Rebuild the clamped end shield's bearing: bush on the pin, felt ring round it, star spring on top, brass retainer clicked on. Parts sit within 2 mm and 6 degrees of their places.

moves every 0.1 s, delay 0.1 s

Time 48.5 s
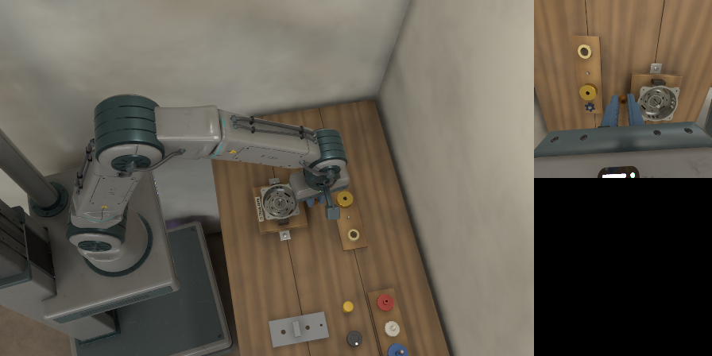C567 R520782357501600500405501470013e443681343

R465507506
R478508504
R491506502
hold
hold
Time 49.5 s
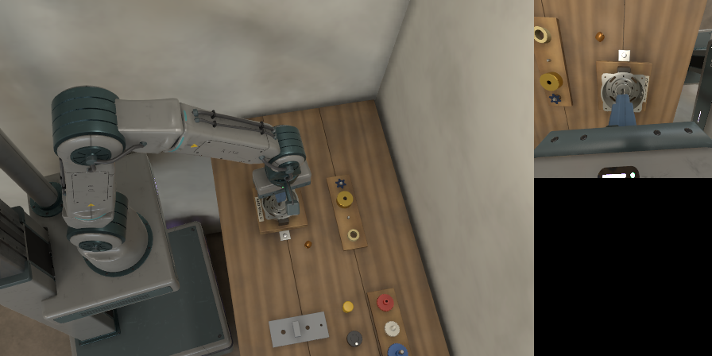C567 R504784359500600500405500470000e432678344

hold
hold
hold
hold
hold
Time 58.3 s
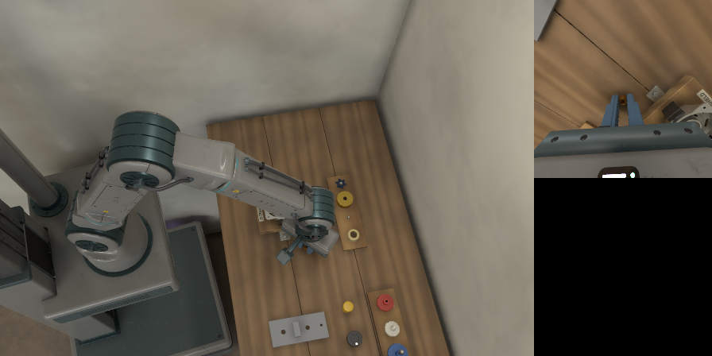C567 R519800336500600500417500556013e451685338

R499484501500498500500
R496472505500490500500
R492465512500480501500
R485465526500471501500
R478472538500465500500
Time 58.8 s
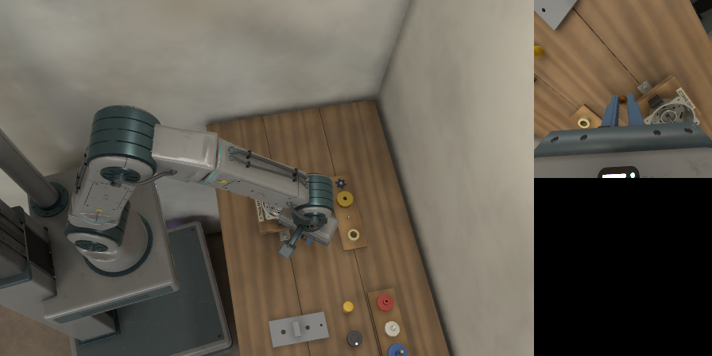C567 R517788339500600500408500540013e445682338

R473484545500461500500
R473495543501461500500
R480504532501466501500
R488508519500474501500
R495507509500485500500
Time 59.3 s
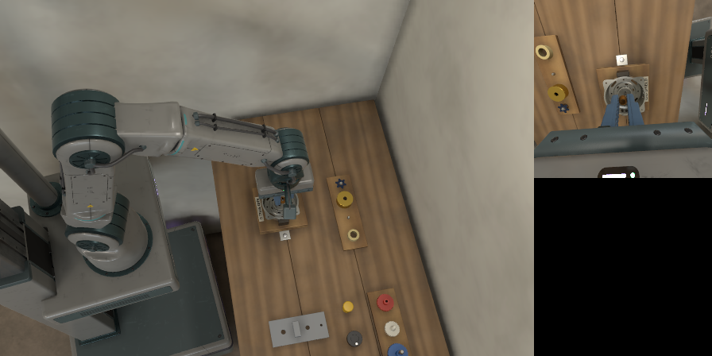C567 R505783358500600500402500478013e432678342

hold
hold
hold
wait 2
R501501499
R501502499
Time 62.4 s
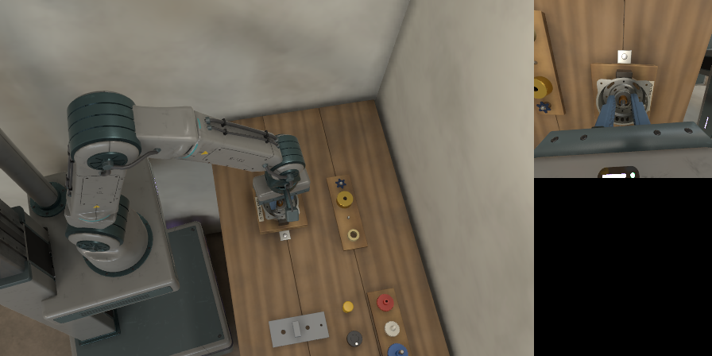C567 R504793359500600500405500470025e438679342

R500487500
R503482498500500500510
R517481493
R533484486
R547491480
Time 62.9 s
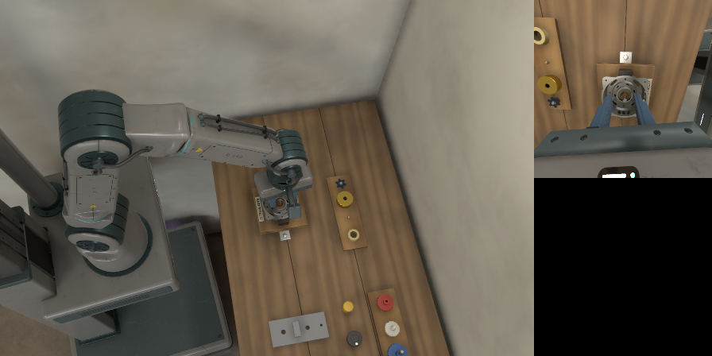C567 R507786358501600500405500470035e435679342

R552497477
R554503477
R553508477
R550514479
R543519482
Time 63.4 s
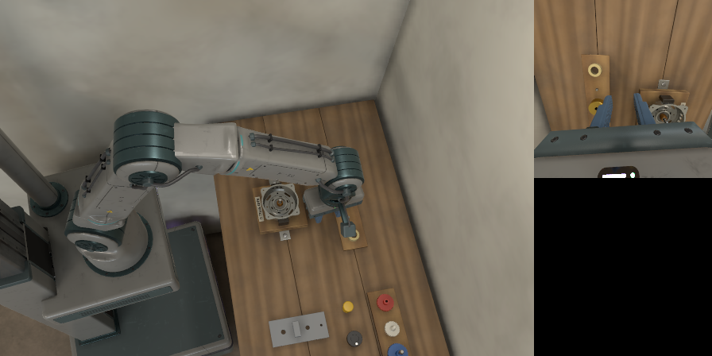C567 R532785348500600500405500470035e455686338

R529520488
R515518494
R504510498
hold
hold
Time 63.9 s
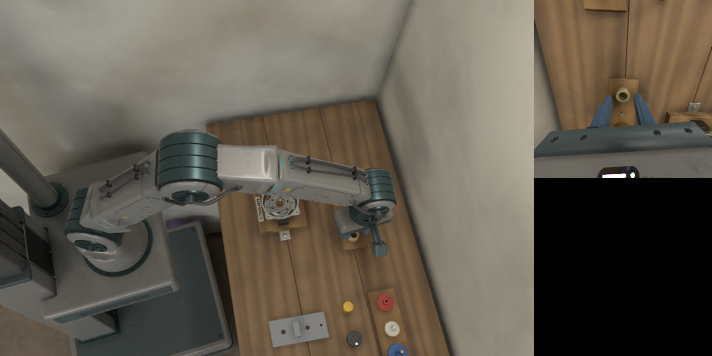C567 R546793342500600500405500470035e468695336

hold
R500506500
R500510500
R500511500
R500508500
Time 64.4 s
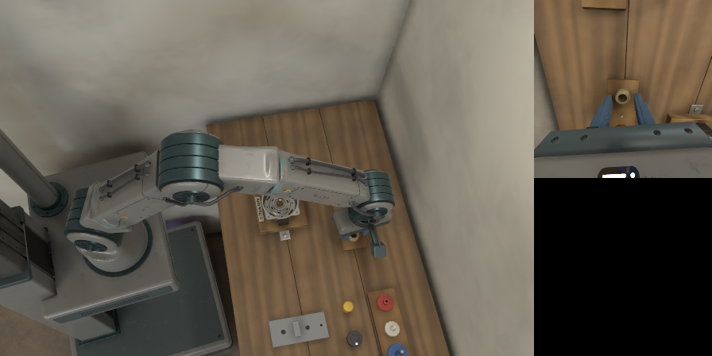C567 R545795342500600500405500470035e468695335

R500504500
hold
hold
R500500500500500500486
hold
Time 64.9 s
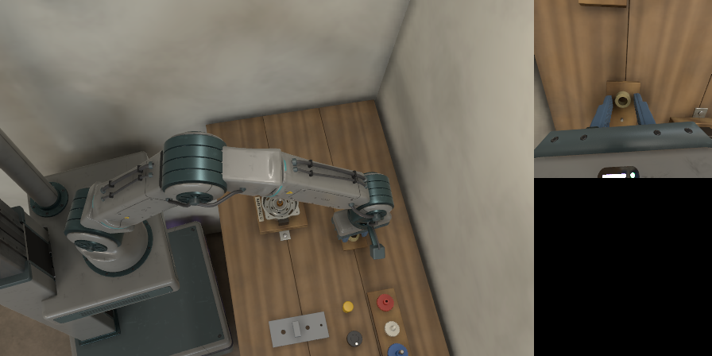C567 R545798342500600500405500470035e469696335

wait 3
R500500500500500500497
hold
hold
R500495500
R499489501
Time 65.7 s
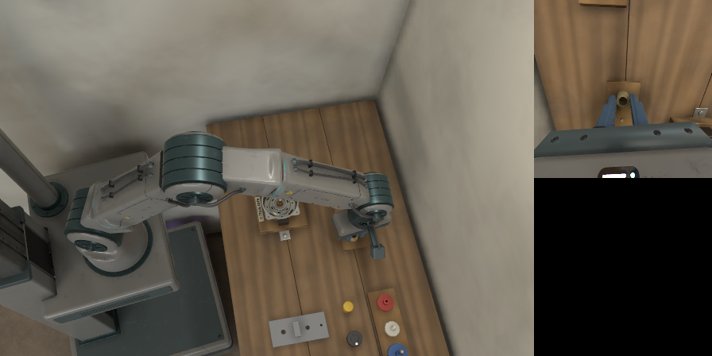C567 R545797342500600500405500470022e469696335

R492477504
R482469508
R468469514
R455476519
R448484522
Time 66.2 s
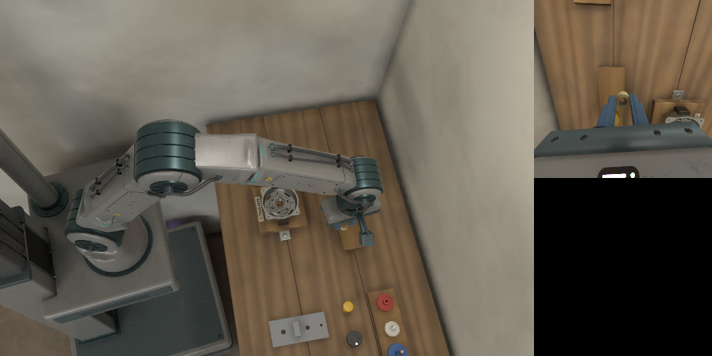C567 R536785346500600500405500470022e460689337

R446489523
R447496522
R449501521
R459506517
R472509512
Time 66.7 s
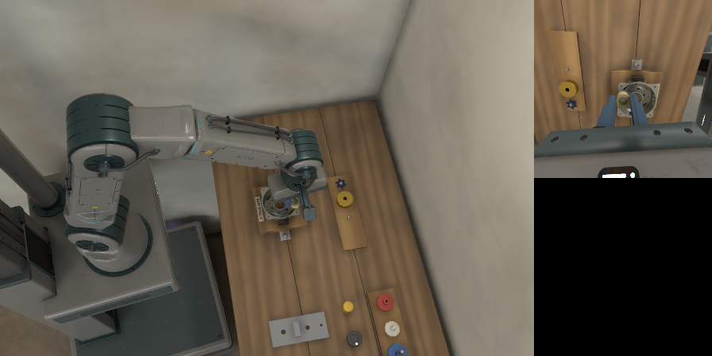C567 R510782357501600500405501470022e437679342

R486513506
R495514503
R500510501
R501504500
hold
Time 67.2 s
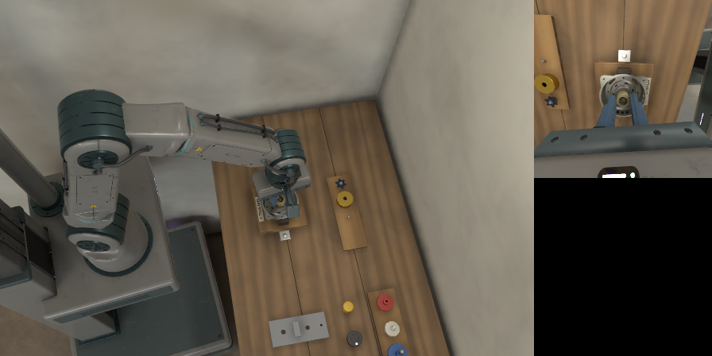C567 R504788359500600500405500470022e434678343

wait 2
R500501500
R500502499
R500504499
R500506500
R499507500
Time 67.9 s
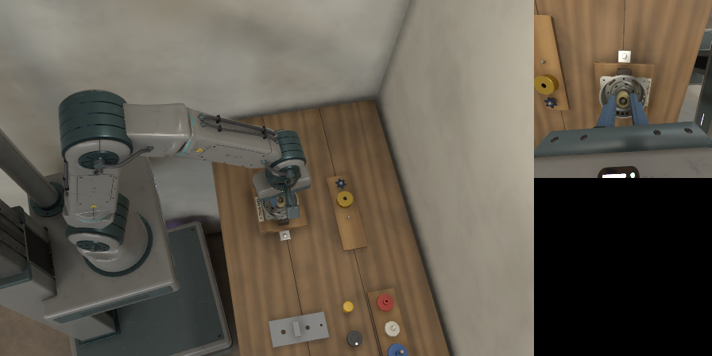C567 R504788359500600500405500470022e435678342

R499506500
R500506500
R500507500
R500506500500500500508
R500503500
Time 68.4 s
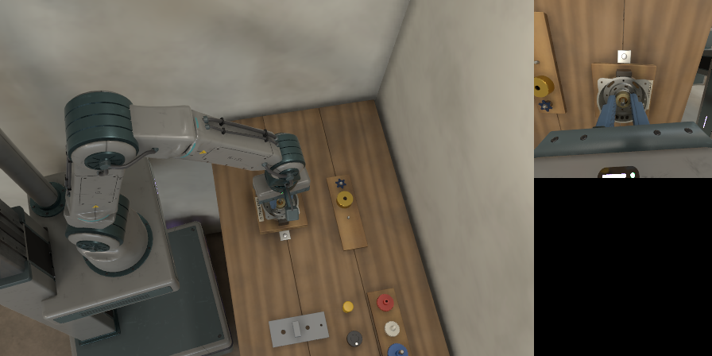C567 R504792359500600500405500470023e437679342

R500501500500500500508
hold
hold
R500500500500500500508
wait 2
R500500500500500500510
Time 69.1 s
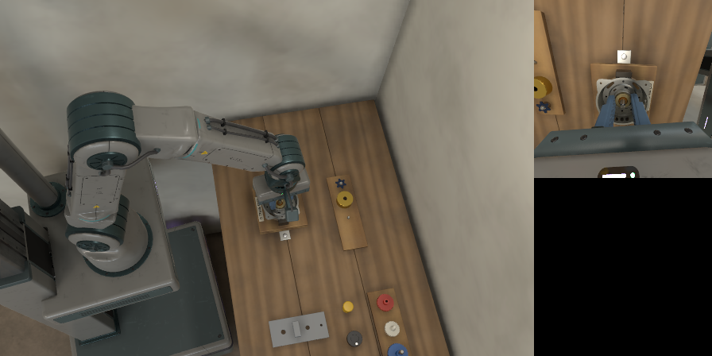C567 R504793359500600500405500470025e437679342

R501500500500500500508
hold
hold
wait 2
R500497500
R500493500
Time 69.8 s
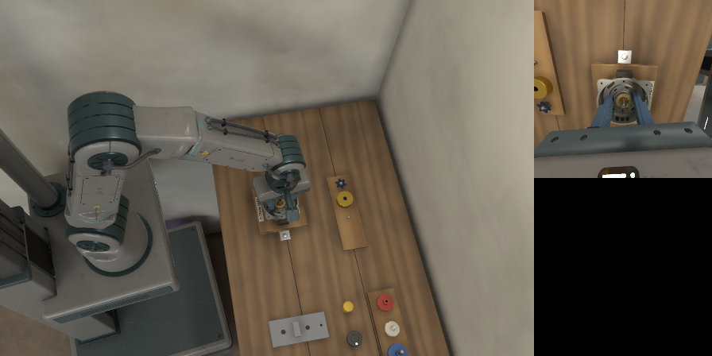C567 R504793359500600500405500470033e438679342

R500487500
R502483501
R514481505
R529484511
R542491516
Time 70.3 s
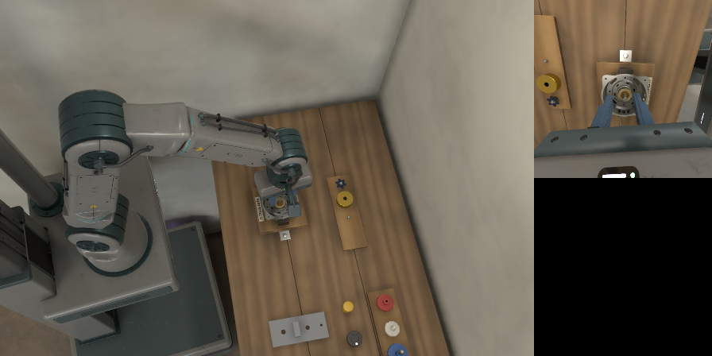C567 R506786360500600500405500470033e435679343

R548498518
R549504519
R548509519
R543515517
R536519513
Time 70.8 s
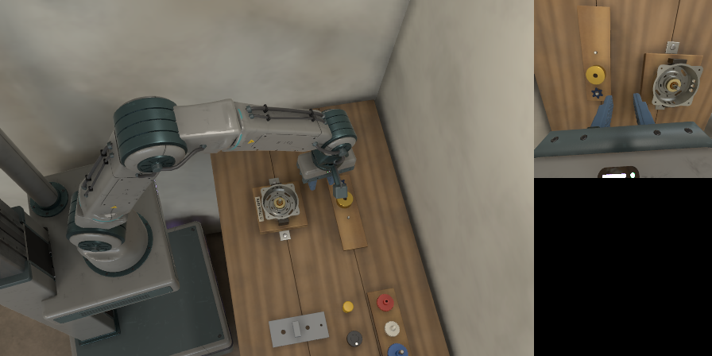C567 R529785369500600500405500470033e455687345

R523519508
R511515504
R502509501
R500503500
hold
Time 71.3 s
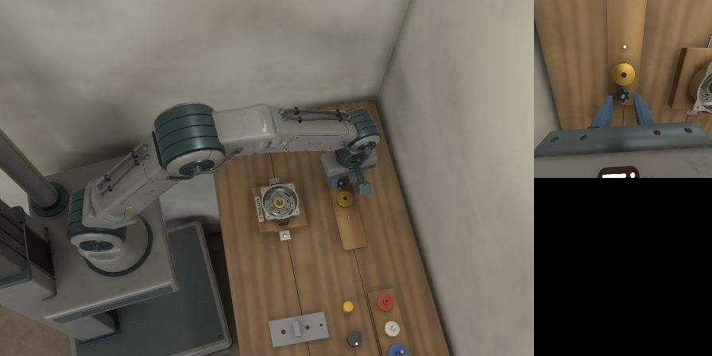C567 R540793373500600500405500470033e467694347

hold
hold
R500504500
R501508500
R501509500
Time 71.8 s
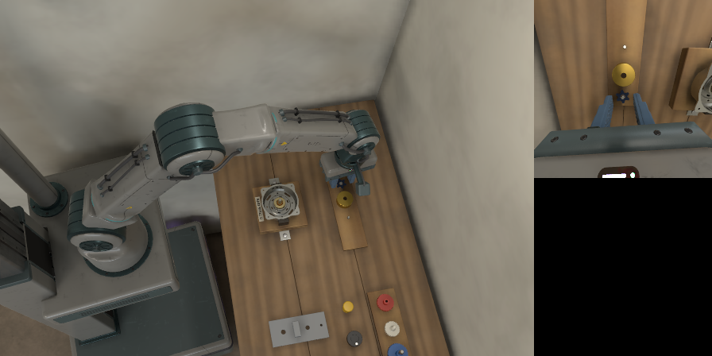C567 R540794373500600500405500470033e467694347

R500508500
R499505500
hold
hold
R500500500500500500488
hold
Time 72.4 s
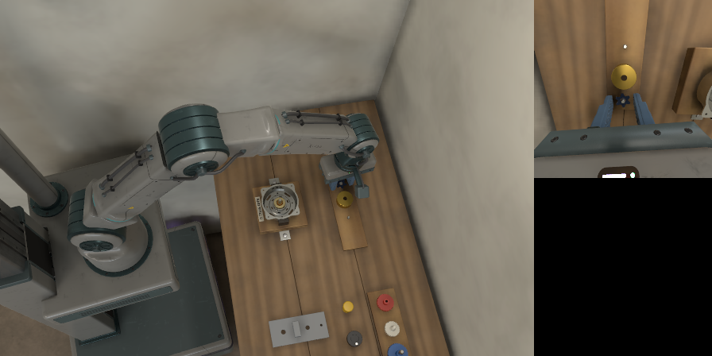C567 R540797373500600500405500470033e468695347

hold
hold
R500500500500500500496
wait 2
R500493500
R499486500
R492476497
R482472493
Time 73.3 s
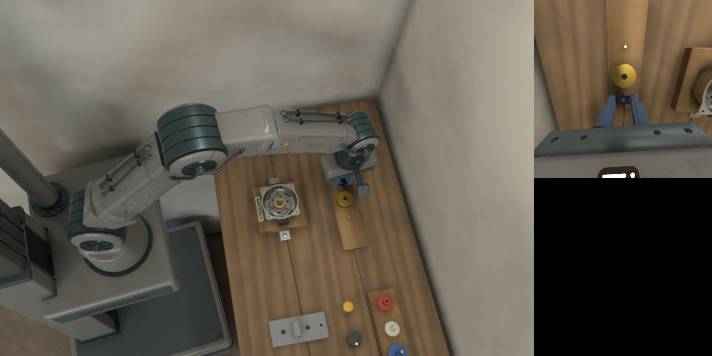C567 R540795373500600500405500470024e467694347

R468473488
R457480484
R451488481
R450493480
R452499481
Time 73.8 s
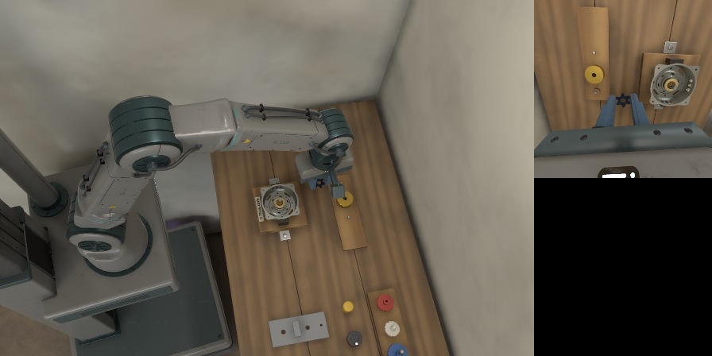C567 R526784368500600500405500470024e449683344

R457503484
R469507489
R482508493
R492506497
hold
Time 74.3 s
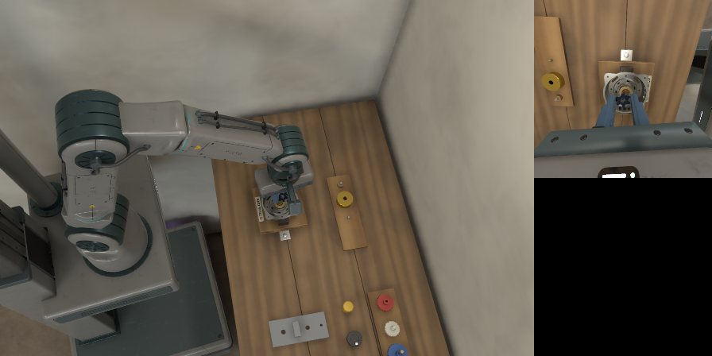C567 R505785359500600500405500470024e433678342

R500500500
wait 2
R500501500
R500502500
R500504500
R500506500
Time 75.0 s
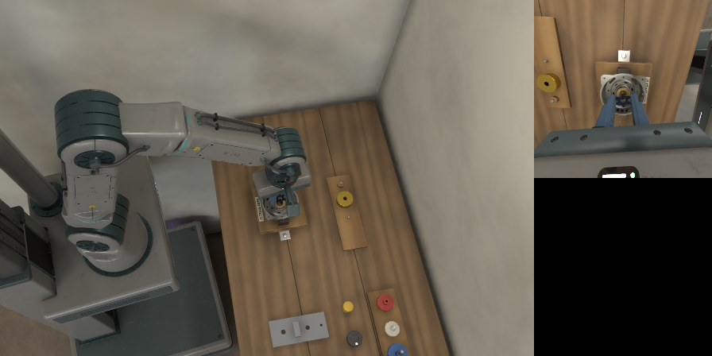C567 R504786359500600500405500470024e433678342

R500506500
R500506500
R500506500
R500506500
R500506500
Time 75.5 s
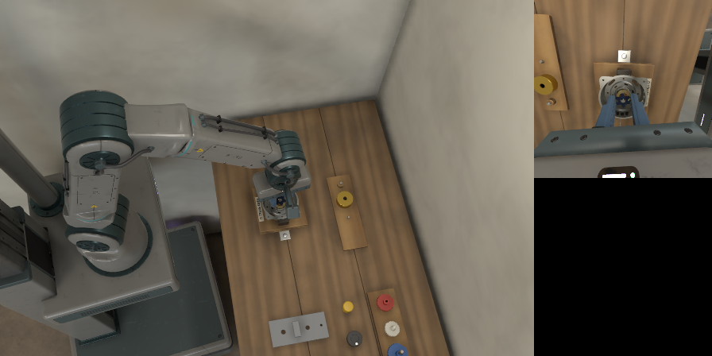C567 R504789359500600500405500470024e435679342

R500506500
R500505500
hold
R500500500
hold
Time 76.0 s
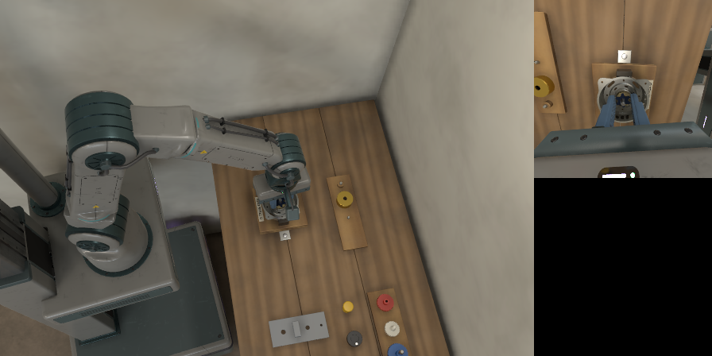C567 R504791359500600500405500470024e437679342

hold
hold
hold
hold
R500500500500500500510
R500500500500500500509
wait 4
R500491500
R503483500500500500513
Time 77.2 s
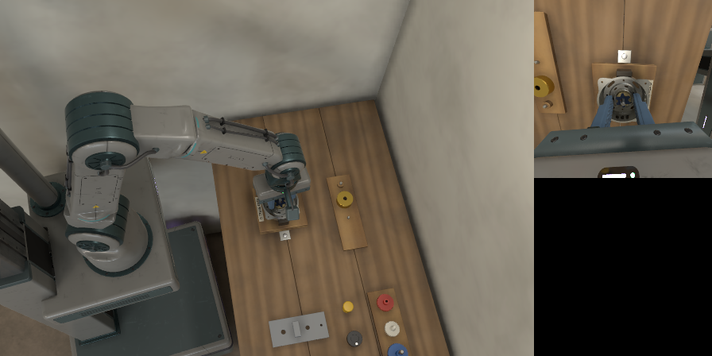C567 R504791359500600500405500470033e437679342

R516480501
R531484503
R544491504
R549496505
R551503505
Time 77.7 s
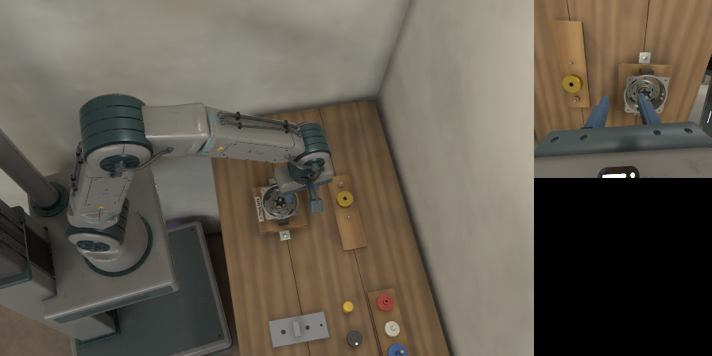C567 R515784360500600500405500470046e442681342

R550507505
R545513505
R538516504500499499500
R524517502
R512515501
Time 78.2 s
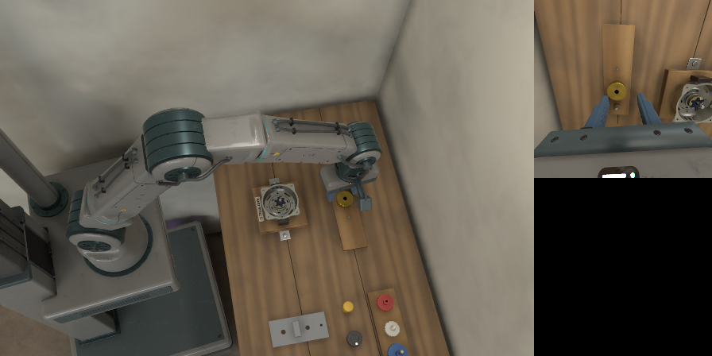C567 R540789363500600500405500469046e463691343

R503508500
hold
hold
hold
R500507500
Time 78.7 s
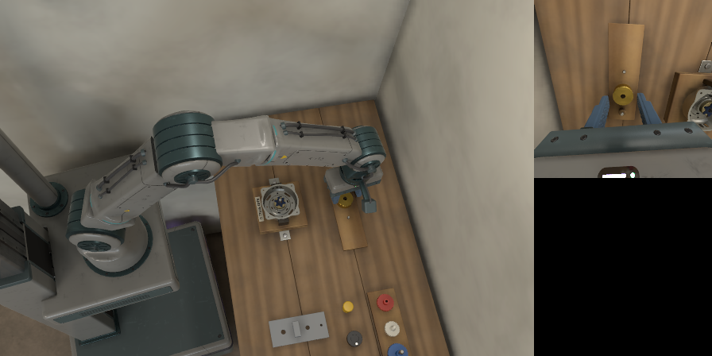C567 R542792363500600500405500469046e466693343

R500513500
R500515500
R500510500
R500505500
hold
